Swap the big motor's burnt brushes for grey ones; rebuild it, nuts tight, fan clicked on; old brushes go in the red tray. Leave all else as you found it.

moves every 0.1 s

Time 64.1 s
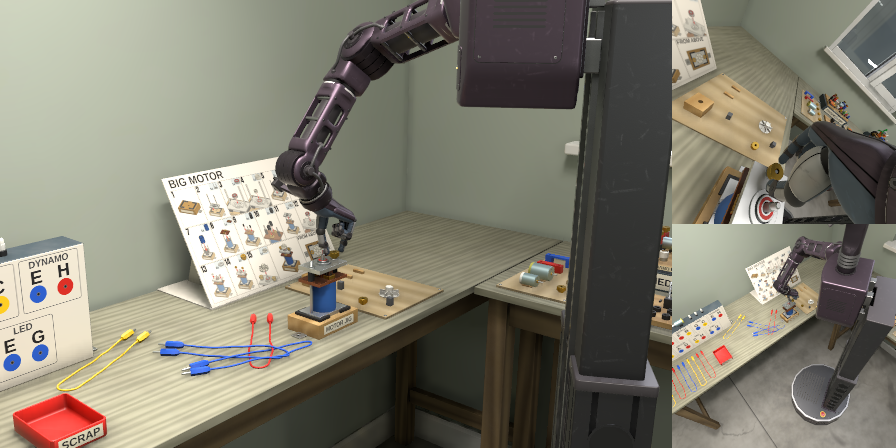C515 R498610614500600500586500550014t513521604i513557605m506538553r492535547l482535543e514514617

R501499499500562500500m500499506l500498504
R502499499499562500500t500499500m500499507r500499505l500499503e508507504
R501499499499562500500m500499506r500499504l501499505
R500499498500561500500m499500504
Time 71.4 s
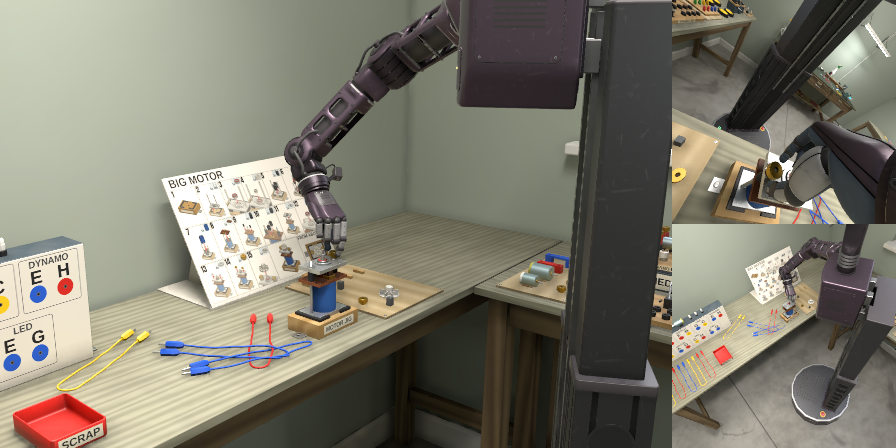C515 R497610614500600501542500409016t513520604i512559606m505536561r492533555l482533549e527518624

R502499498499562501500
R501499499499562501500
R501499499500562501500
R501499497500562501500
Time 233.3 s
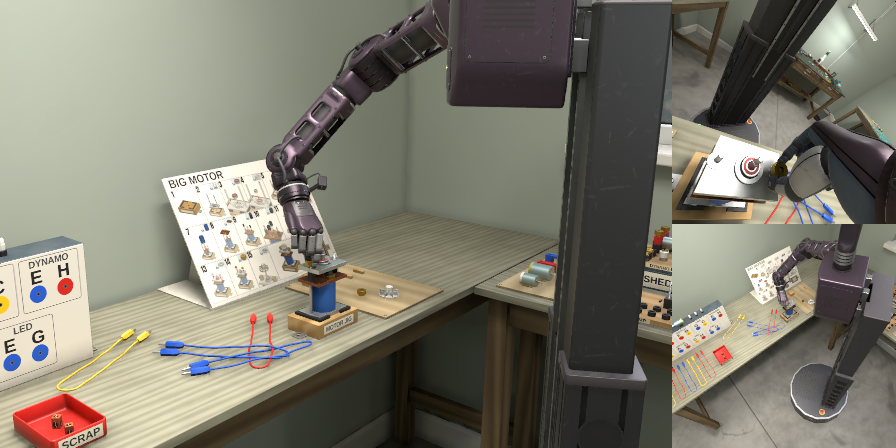C515 R487612600500600501541501409008t513526604i513553605m506538553r492534548l482534543e518520624

R501500499499561501500
R501500499500561501500i501488496r499501499
R500500498500562501500
R500500498500562501500
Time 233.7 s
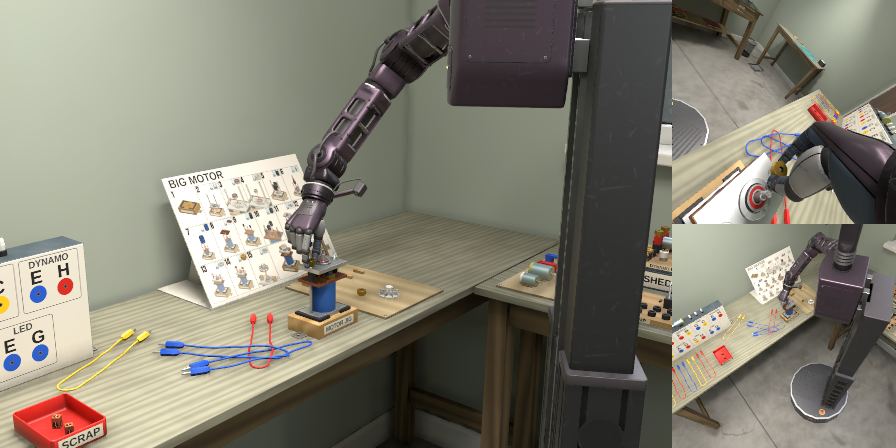C515 R487612600500600501446501416007t514526604i513553605m506538553r491536547l482535543e533516633

R500499498499562501500
R500499498499562501500e503495503
R499500498500562501500
R500500499501561500500
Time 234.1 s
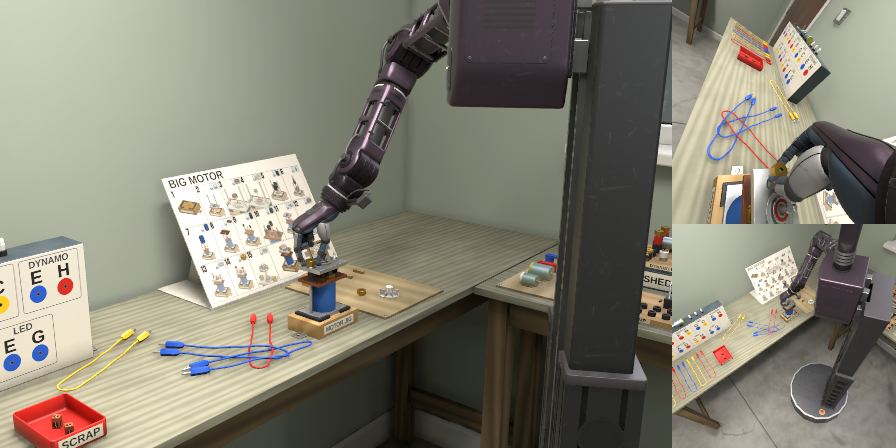C515 R486612600500600500401500489008t514525605i513552605m506538553r491536547l482535543e536515635

R500500499500561500500e491519489
R500500500500562500500
R499500500501562500500
R500500499501549500500e485521483
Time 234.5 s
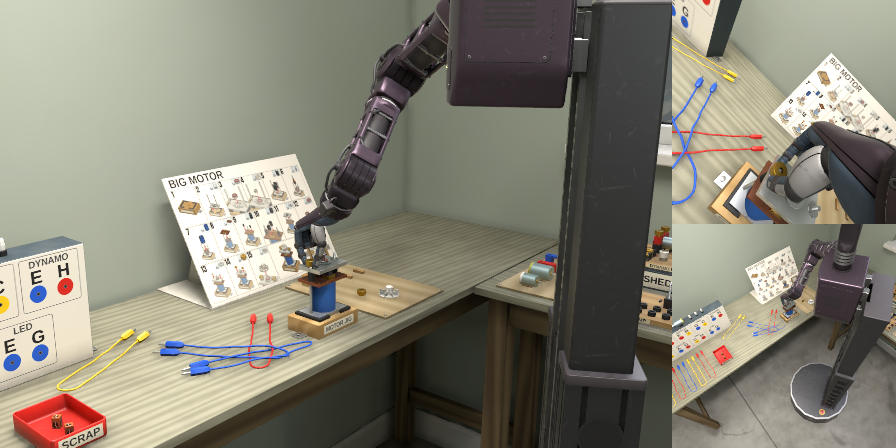C515 R486612600500600500427500569008t514525605i513553605m506538553r491536547l482535543e532524630

R501500499501525500500
R500500499t500510497i501491497r500501500
Rt500509498i501492498
Rt500505499i501496499r500500501
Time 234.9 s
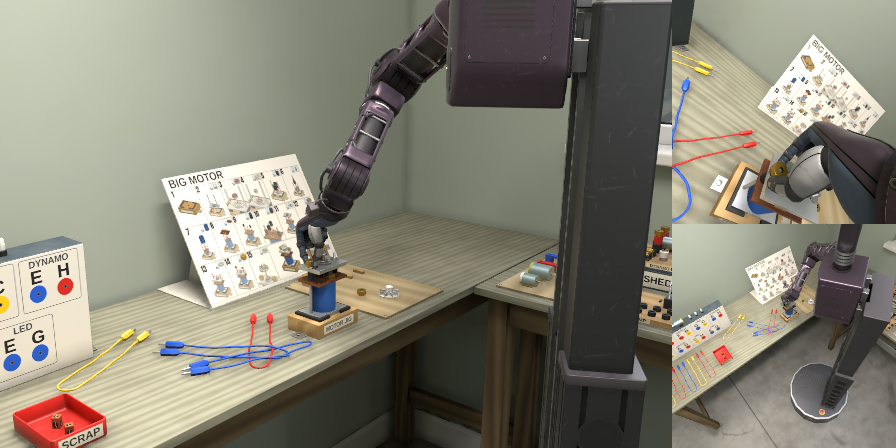C515 R486612600500600500437500578008t514525605i513553605m506538553r491536547l482535543e529526627

Rt500504499i500497499m500500501l500500501
R500499499t500501500i500499500m500500501
Rt500499500i500501500m500500499r500500499l500500499
Rt500497500i500502500m500500499l500500499
Rt500496500i500503500
hold
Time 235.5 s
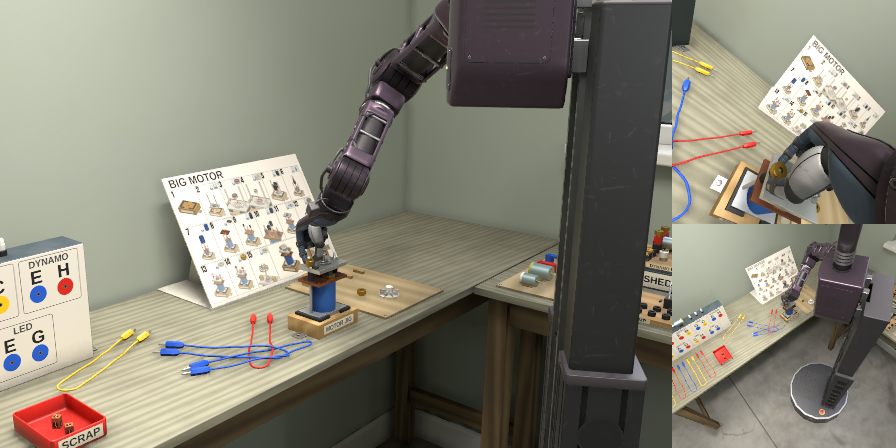C515 R486612600500600500436500577013t513522605i513556605m506538553r491536547l481535542e529526627

Ri500502500m500499504r500500501l500500501
Rm500498506r500499505l501498505
Ri500501500m499499506r500499504l501499503
Rm499500505r500498504l501499504
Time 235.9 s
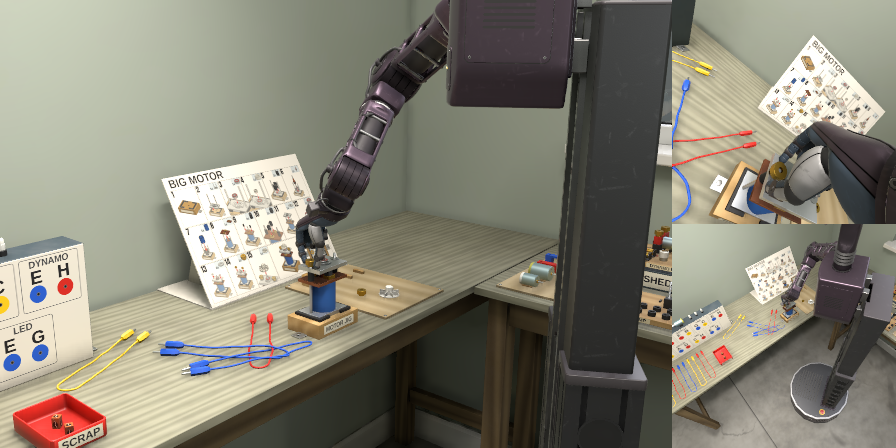C515 R486612600500600500436500577015t513520605i513558605m506536557r491535550l482534545e529526627

Rm500500502r500498503l501499503
R500499499m500500502r500499503l500499503
R500497499m500500502
R500491499r500500501l500500501
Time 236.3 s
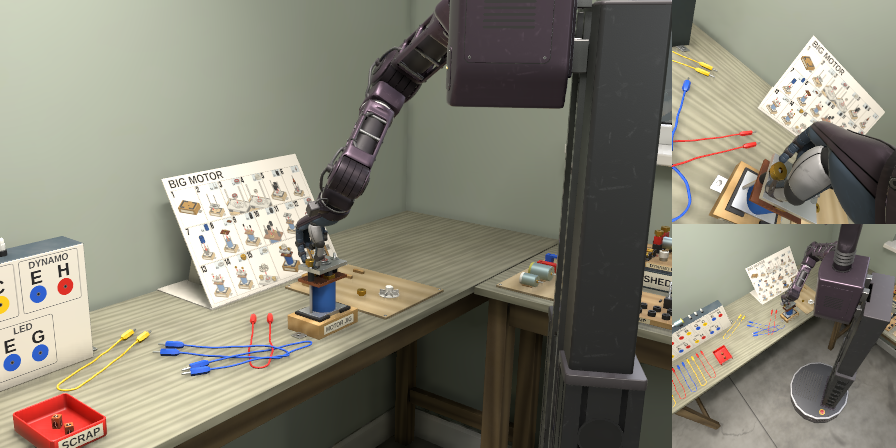C515 R486612600500600500436500577015t513520605i513558605m505536561r491533554l482533549e529526627

R501485500r500500501
R504480504
R507479511r500501501
R514482524
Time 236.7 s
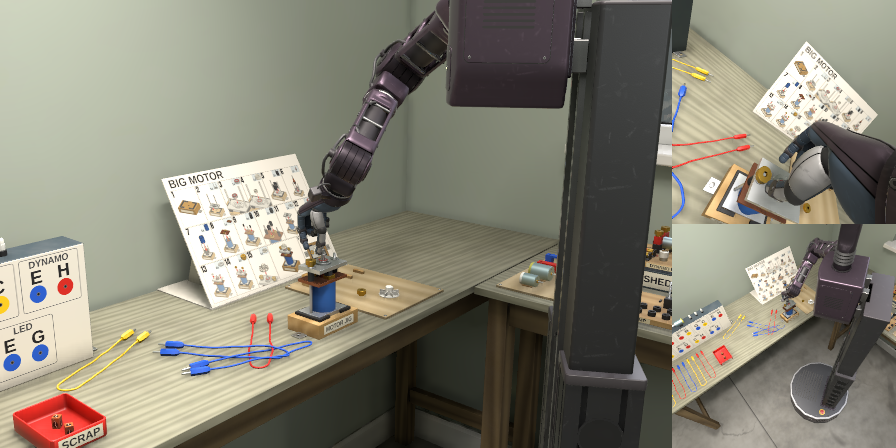C515 R487606602500600500436500577015t513520605i513558605m505536562r492533555l482533550e532521631

R521488536e530476520
R526498543
R527506545
R526514545
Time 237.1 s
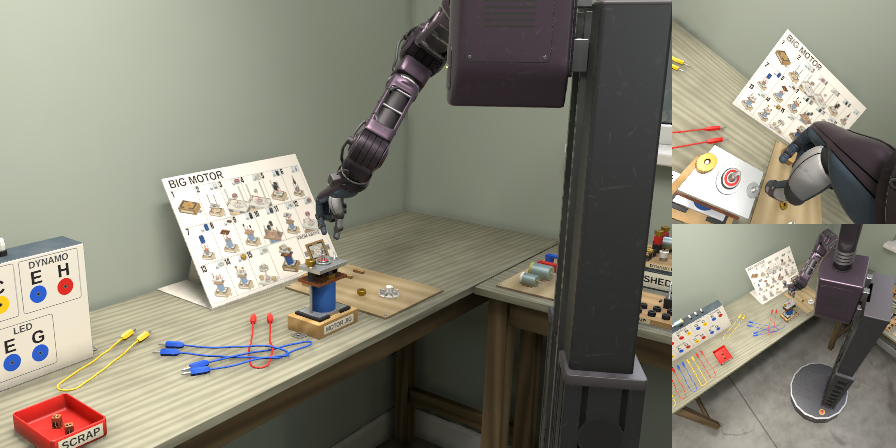C515 R497603619500600500436500577015t513520605i513558605m505536562r492534555l482533550e545513638

R525519543
R523525541
R521530537
R519536533e497515495
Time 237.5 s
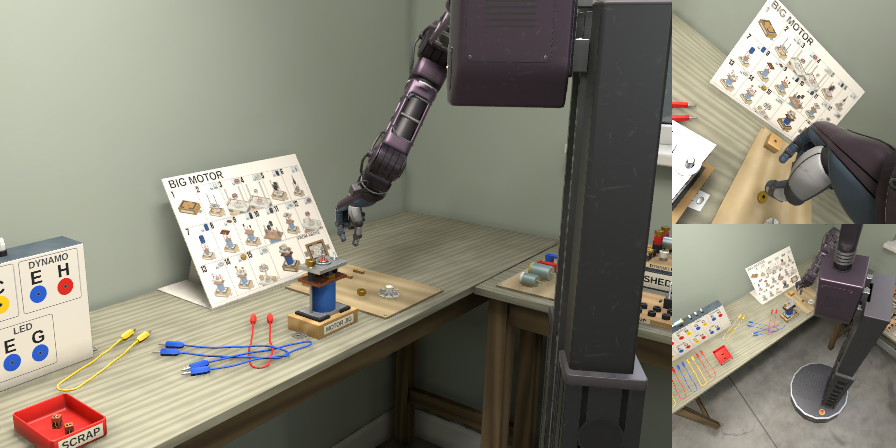C515 R507613637500600500436500577015t513520605i513558605m505536562r492534555l482533550e553513639

R516541528
R511543520
R507542513
R504534506
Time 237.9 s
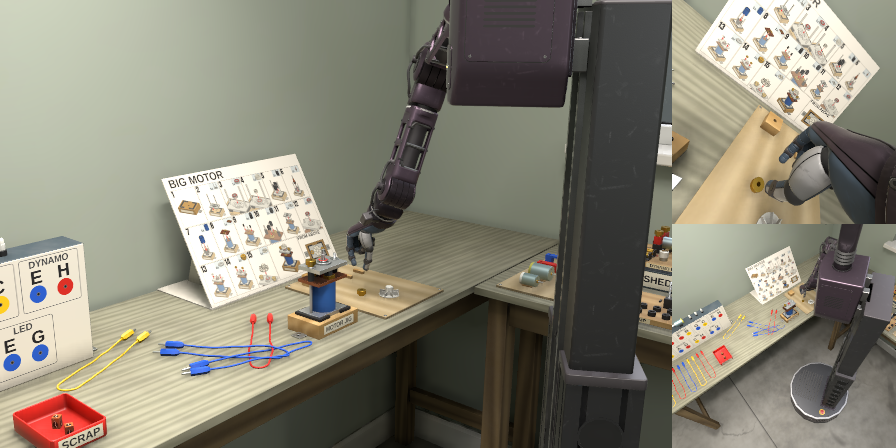C515 R512631646500600500436500577015t513520605i513558605m505536562r492534555l482533550e549524634

R502524502
R501512500
hold
hold
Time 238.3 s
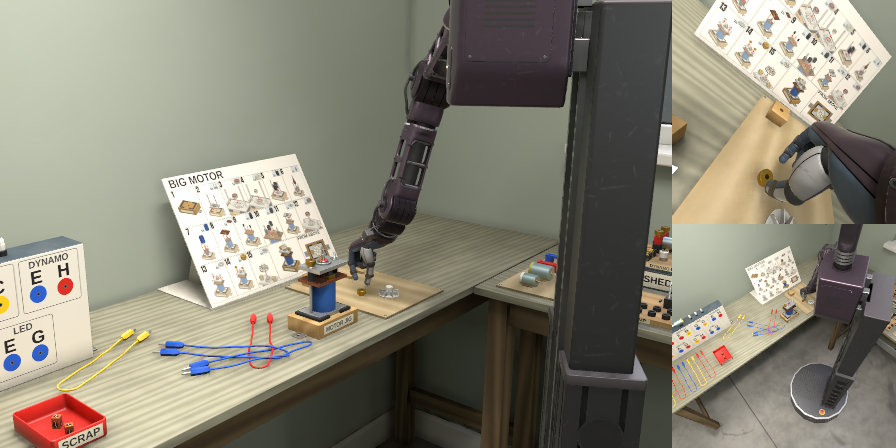C515 R513637647500600500436500577015t513520605i513558605m505536562r492534555l482533550e548530631

hold
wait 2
R498499500
hold
hold
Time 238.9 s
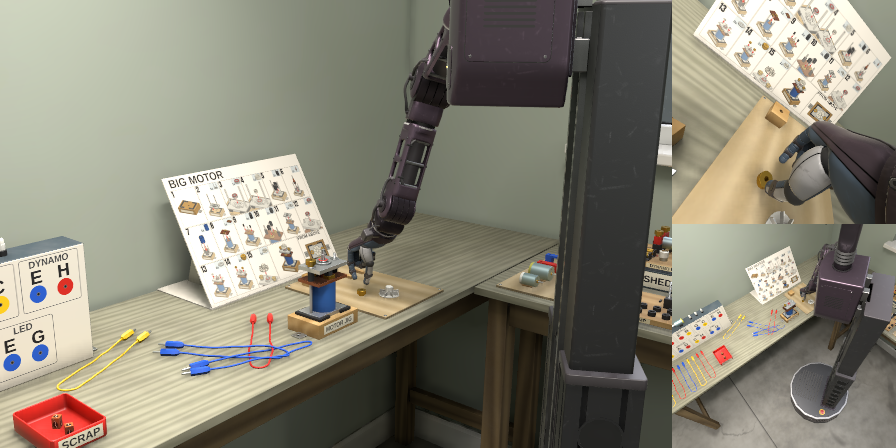C515 R513637647500600500436500577015t513520605i513558605m505536562r492534555l482533550e548530631

hold
R501506497
R501512496
R501513497
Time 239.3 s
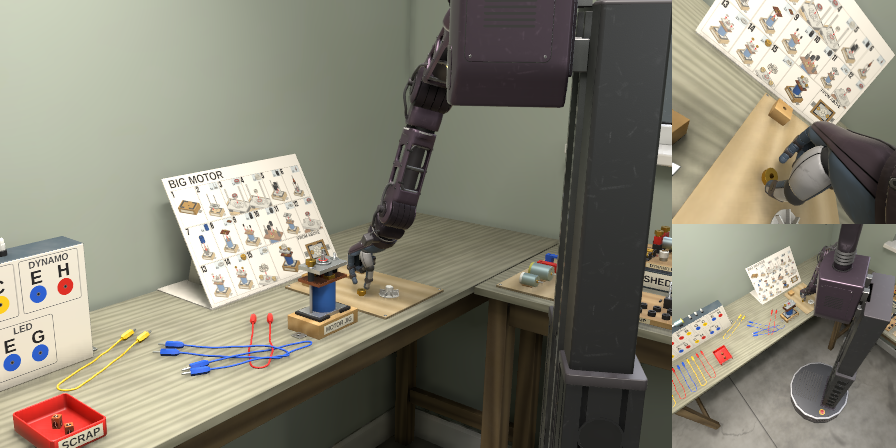C515 R513640646500600500436500577015t513520605i513558605m505536562r492534555l482533550e547532629

R501512498t499506500i500495500e503514492
R500510499e505512493
R501507499t500506500i500495500e504509494
R500503499i500494500
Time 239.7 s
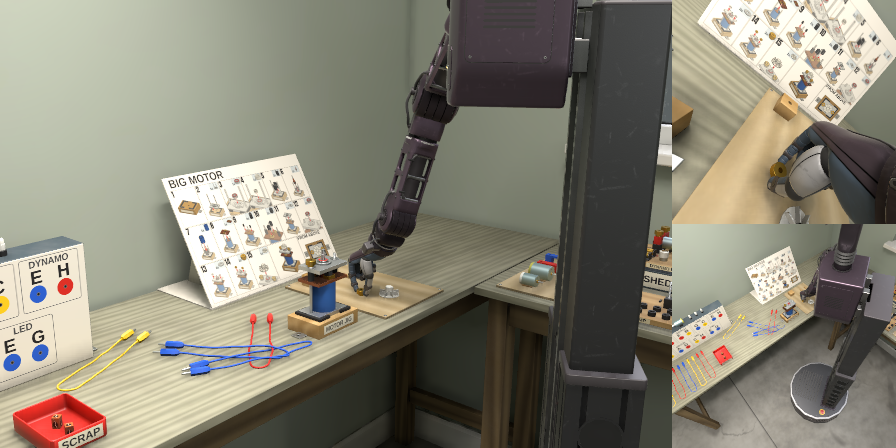C515 R513644646500600500436500577008t513525605i513555606m505536562r492534555l482533550e548536627

Rt501505498i501495498
Rt501509497i502491497m500500498r500500498l501501499
Rt501513496i502488496m500500497l501500498
Rr500500497l501500498
Rm500500497l500500498
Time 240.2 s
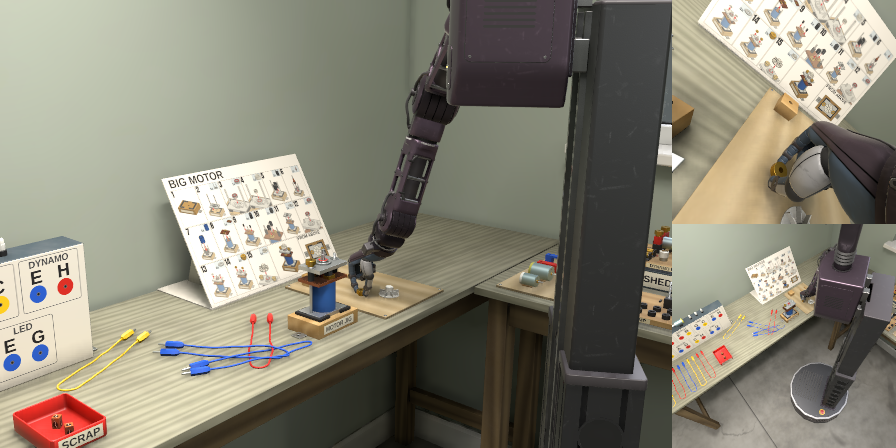C515 R513644646500600500436500577007t512526604i513553605m505536559r492534553l483533548e548537626

Rr500500498l500500498
R500497499m500500497r500500498l500500498
R500493499
R499486499m500500497r500500498l500501498
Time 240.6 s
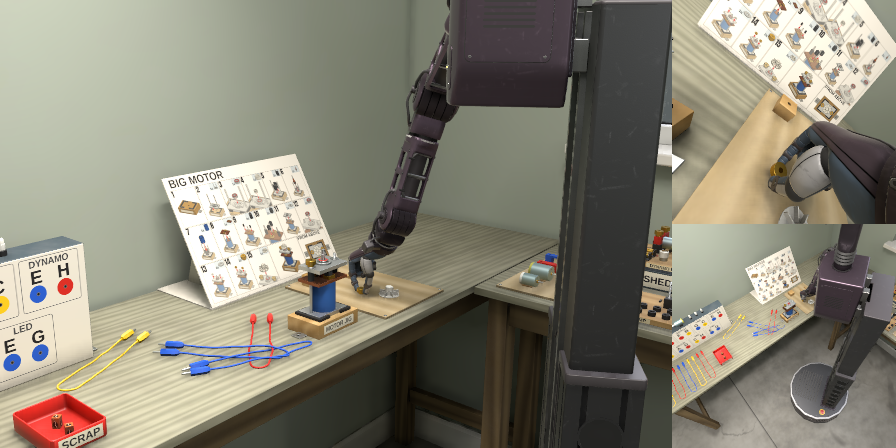C515 R513642646500600500436500577007t512526604i513553605m505537556r492534551l482533545e549536627

R499478499
R498467495m500500498r500501498l500501498
R496458490
R493451483
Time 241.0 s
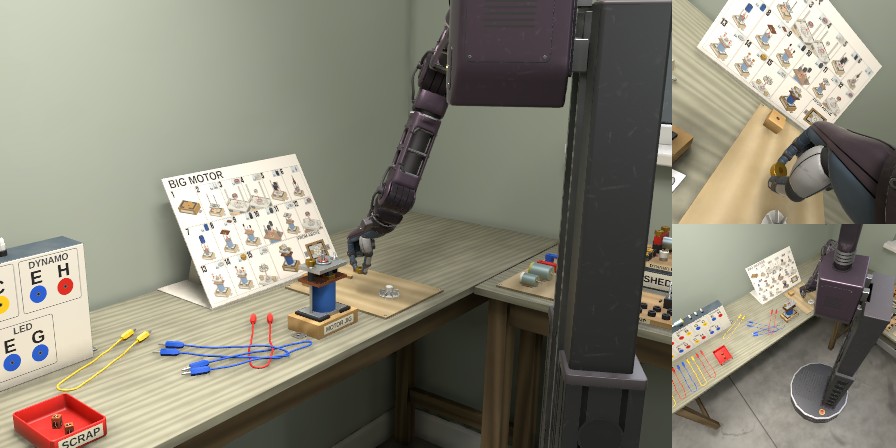C515 R512628644500600501437500577007t512526604i513553605m506537554r492535548l482534543e552525634

R490451476m500501499r500501499l500501499
R487455470500498500500e504473511
R484460464500496500500
R484468465500484500500
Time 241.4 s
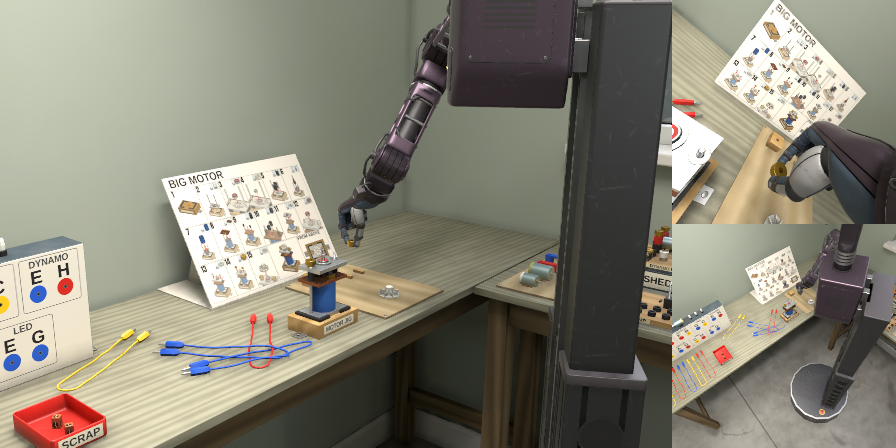C515 R507612633500600501435499576007t512526604i513553605m506537553r492535548l482535543e554514639

R488480473499465500500
R491489482499450500500
R495493488500445500500
R497495491500446500500
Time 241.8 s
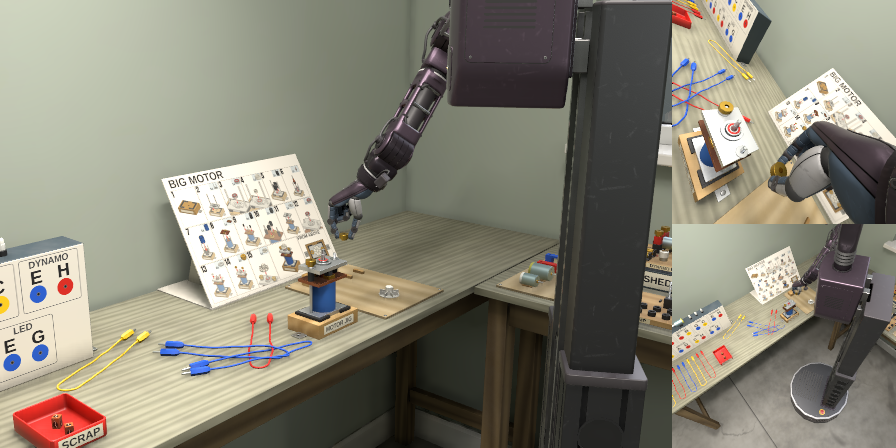C515 R503605624500600500401500515007t512526604i513553605m506538553r492535548l482535543e559508641

R497497492500450500500
R497498493500455500500
R498499495500459500500
R499498495500462499500
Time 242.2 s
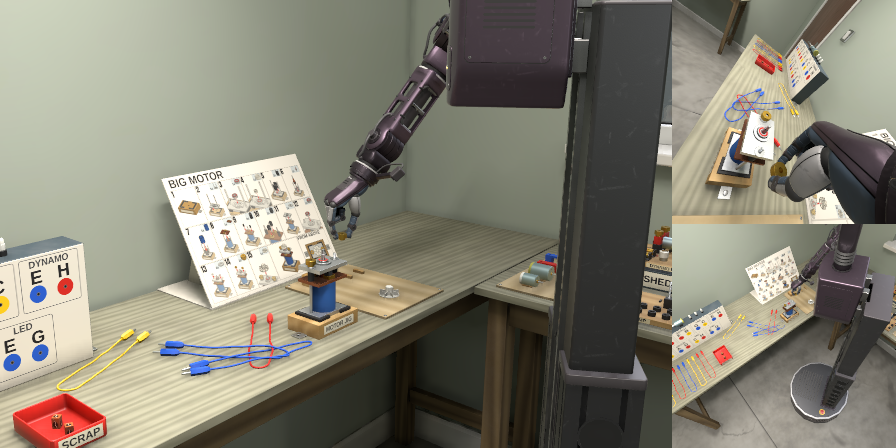C515 R502605622500600500411500455007t512526604i513553605m506538553r492535548l482535543e561507641

R499498495500463499500
R497498493500457500500
R497498493500450500500
R497498493500446500500
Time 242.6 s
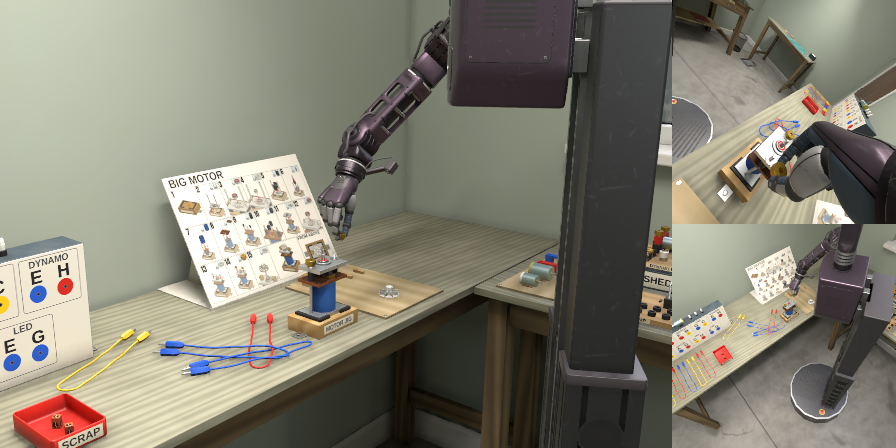C515 R501604620499600500456500410007t512526604i513553605m506538553r492535548l482535543e556512640

R497498493500444499500
R497499493500444499500
R498499494501444499500
R498499494501444499500e462507487
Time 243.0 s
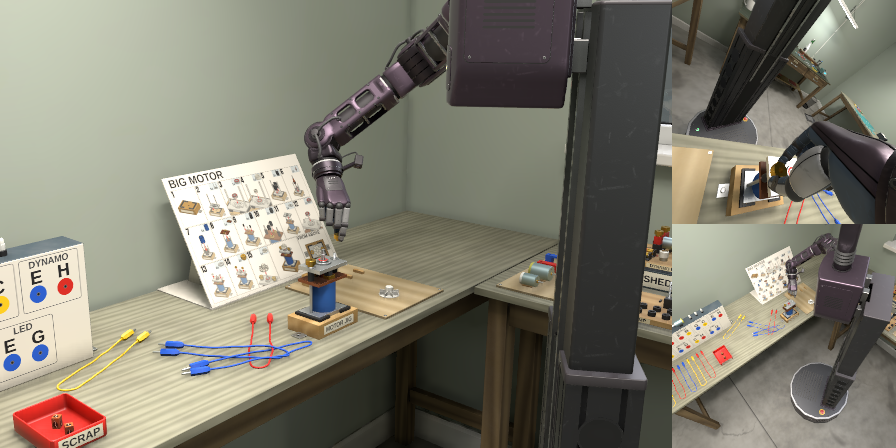C515 R500604618499600500534500406007t512526604i513553605m506538553r492535548l482535543e543518636

R498499494501444499500e458497487
R498499494501444500500e454489487
R498499494501444500500e455483486
R498499494501444500500e458480485
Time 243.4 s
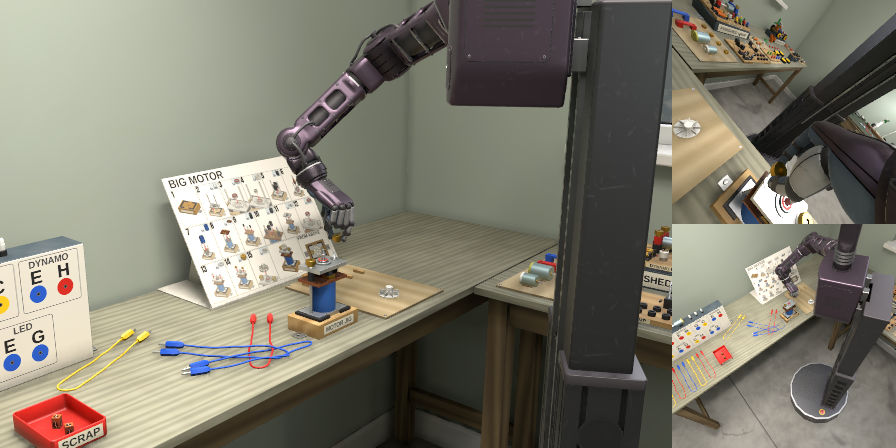C515 R500604617499600500586501450007t512526604i513553605m506538553r492535548l482535543e525515630

R499499495501444499500e465483485
R500499496501444499500e474488487
R500500495501444499500
R500501495500445500500
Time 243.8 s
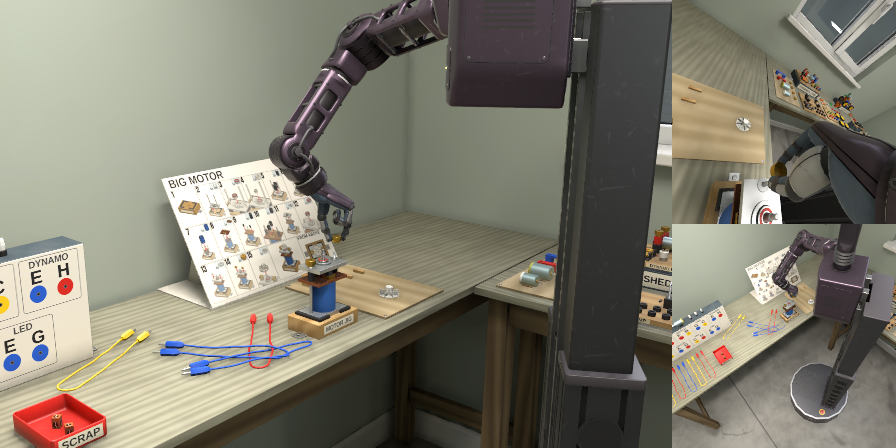C515 R499604615500600500596500527007t512526604i513553605m506538553r492535548l482535543e514510625

R499501495500444500500
R499501495500448500500
R499502495501452500500
R500503497501462500500
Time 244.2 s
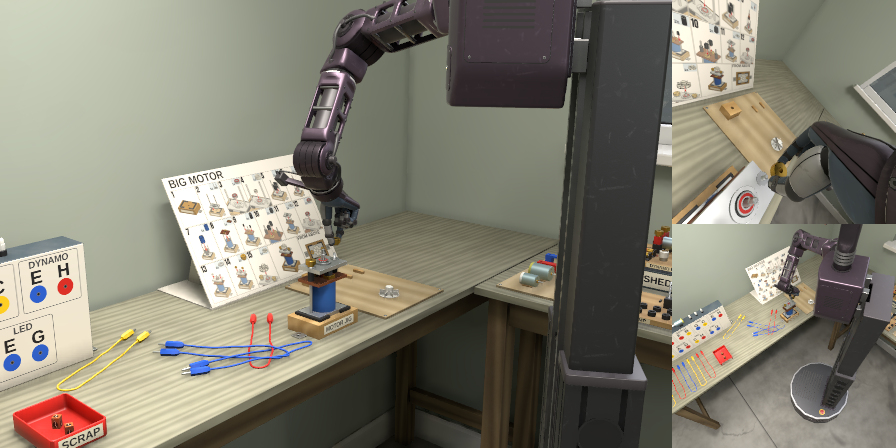C515 R498605614500600500545500589007t512526604i513553605m506538553r492535548l482535543e511508623

R500504498500472500500
R500503498500484501500
hold
hold
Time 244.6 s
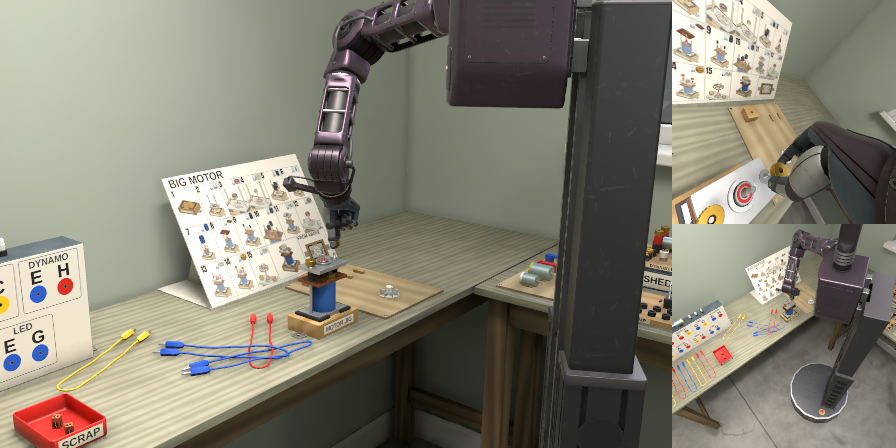C515 R498606613499600500526500596007t512526604i513553605m506538553r492535548l482535543e510508623

R500499499
hold
R500500499500500499500
R500504499
R499507499500500498500
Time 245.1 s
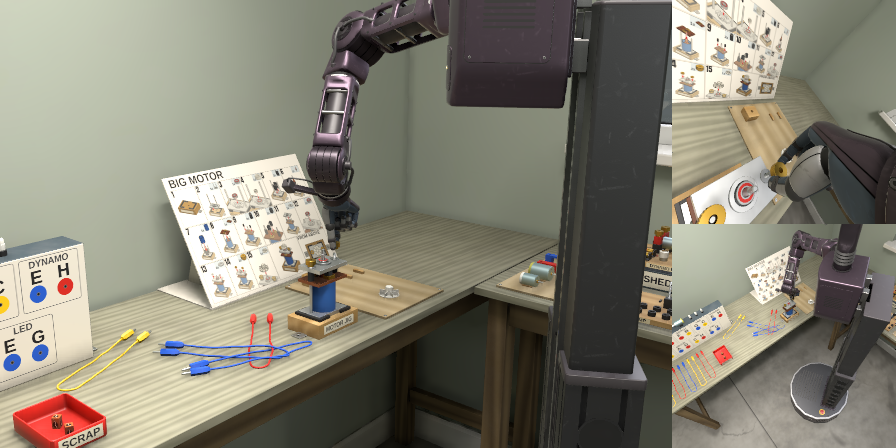C515 R498607613501600500526500597007t512526604i513553605m506538553r492535548l482535543e510508622

R499507499
R500506499
R501505499
R501505499
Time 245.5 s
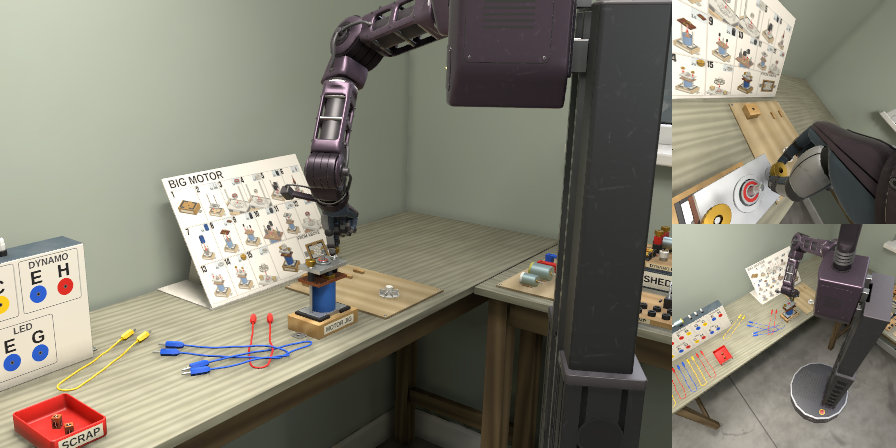C515 R498610613502600500526499596007t512526604i513553605m506538553r492535548l482535543e509511621

R501505499
R500504499
hold
hold
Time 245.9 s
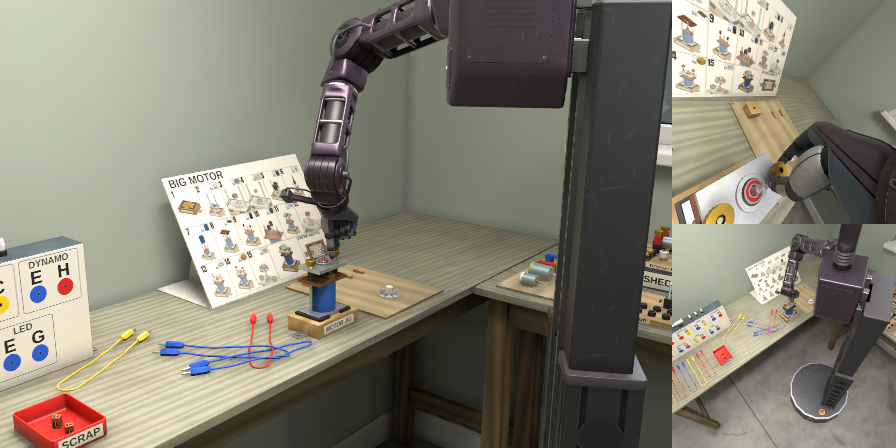C515 R498611614502600500526499596007t512526604i513553605m506538553r492535548l482535543e509512620

R501500500500525500500
R501500500500549500500
R501501500500561500500
R501501499500562500500
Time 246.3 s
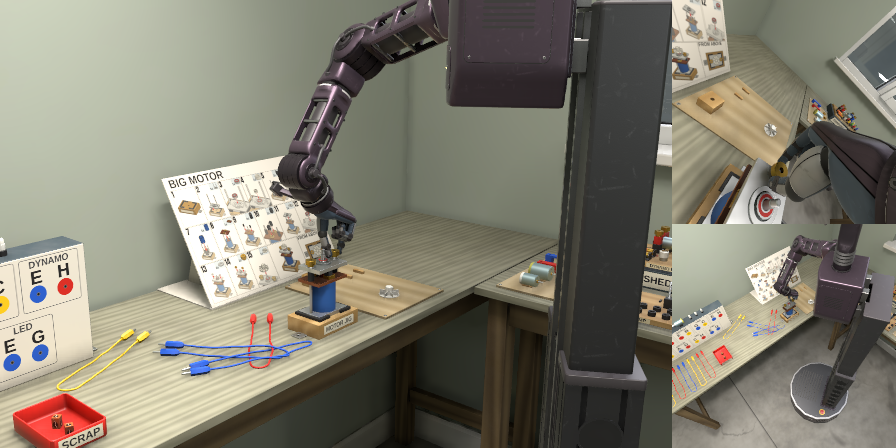C515 R498611614501600499573499568007t512526604i513553605m506538553r492535548l482535543e511514621

R501500499500562500500t503512496r499501499
R501500499499562500500
R501500499499562500500
R501500499500562500500
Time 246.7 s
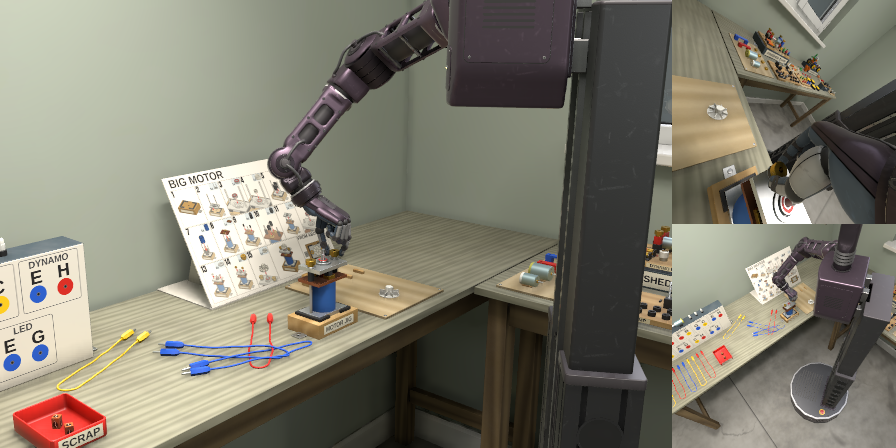C515 R498611614500600498597499475007t513526604i513553605m506538553r491536547l481535542e516518623

R501500499500561500500
R501500499500562501500e528500517
R501500499500562501500
R501500499500562501500
